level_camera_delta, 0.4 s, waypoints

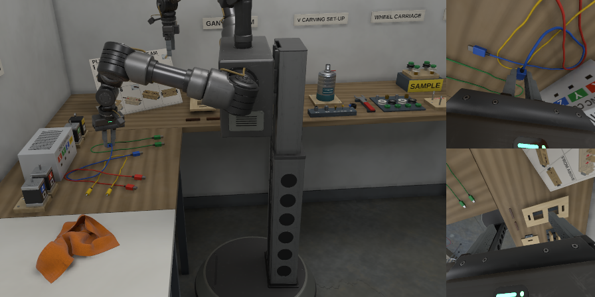R -254 464 1925, 0 100 0, 2 0 100, 110. L -462 702 1446, -14 99 8, -85 -8 -52, 18. Base. Camera 1628, -1 45 89, 100 3 0

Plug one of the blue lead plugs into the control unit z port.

R500500500 L455500501511433522482 B500500500
